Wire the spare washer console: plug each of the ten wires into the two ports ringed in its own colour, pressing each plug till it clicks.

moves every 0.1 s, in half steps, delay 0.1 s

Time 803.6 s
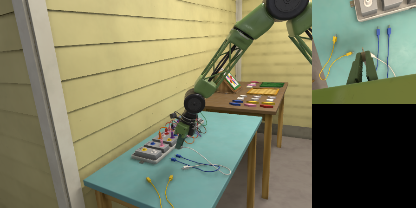C515 R511618491474596512558506582011e606476459

R467490538471544476500
R467496538468542475500
R466498536465540475500
R465498534461536475500
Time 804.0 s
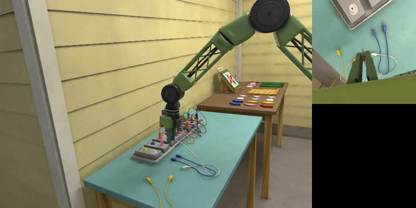C515 R504617499493600493582510556011e597487470

R467496533459532476500
R467496533457528477500
R464496530456526476500
R465498531454522477500
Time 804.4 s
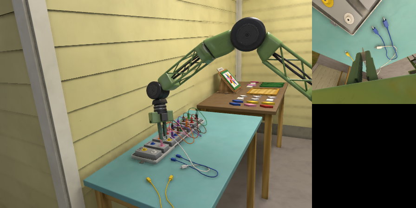C515 R496615506506592462594508533011e586504486

R465498531454518480500
R467500530456512483500
R468508528460508485500
R468528525468506487500
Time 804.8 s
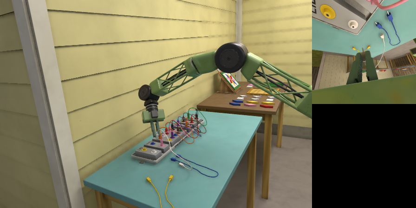C515 R489615513512575434598504522011e575526502

R473546522477502491500
R484556512487500494500
R495554503495500496500
R502532499
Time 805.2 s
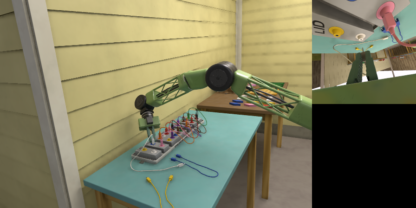C515 R485626516515566426598501521011e569543508

R502512499500500500500
R502500499500500500500
hold
hold
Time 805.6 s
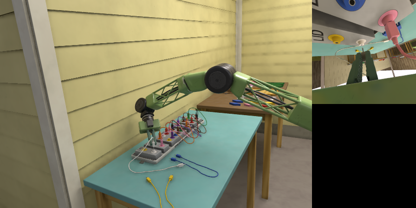C515 R485627516515566426598500520011e569544508

hold
hold
hold
hold
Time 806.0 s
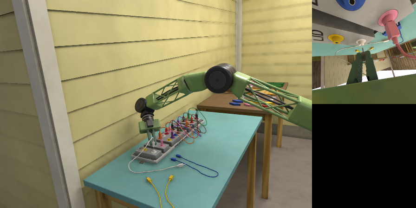C515 R485627516515566426598500521011e569544508

hold
R498506501
R497510499
R497514499
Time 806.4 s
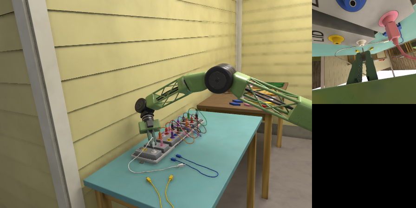C515 R485628516515566426598500521011e569544508

R500514500
R500518500
R500522500
R498522501
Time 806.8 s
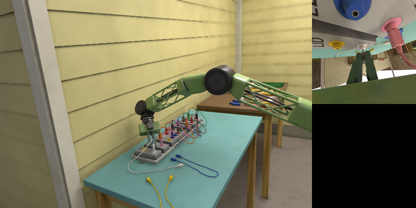C515 R485631516515565426598500521011e568546509

R498524501
R498528501
R498528501
hold
